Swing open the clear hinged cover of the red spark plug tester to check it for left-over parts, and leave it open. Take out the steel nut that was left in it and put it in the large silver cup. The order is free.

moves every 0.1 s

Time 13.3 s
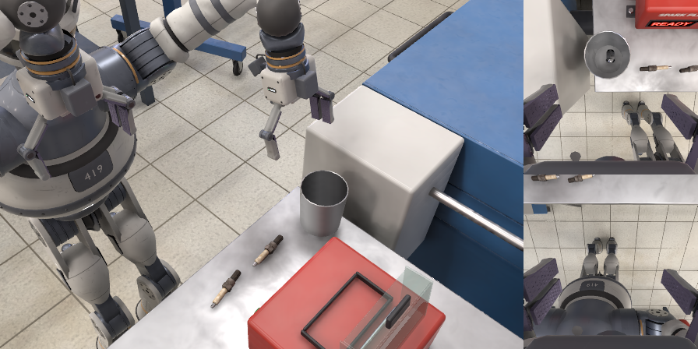C548 R439628377500600500432500427120e378595360 L517658414518597484432500427120e501620488

hold
hold
hold
hold
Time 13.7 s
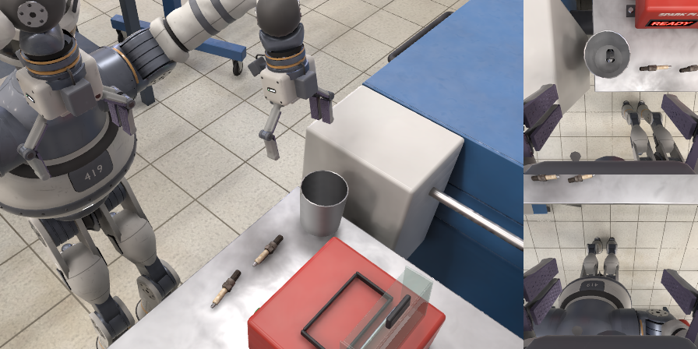C548 R439628377500600500432500427120e378595360 L517658414518597484432500427120e501620488

hold
hold
hold
hold
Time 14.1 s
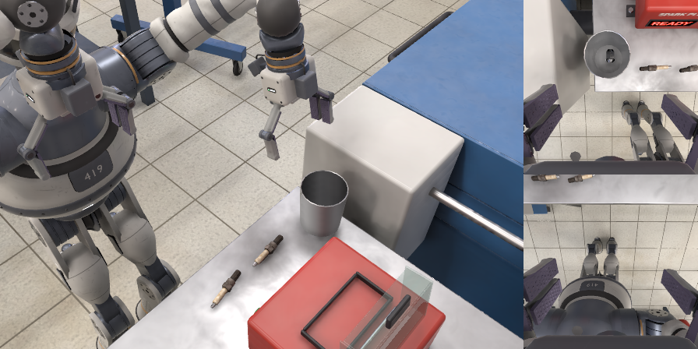C548 R439628377500600500432500427120e378595360 L517658414518597484432500427120e501620488

done
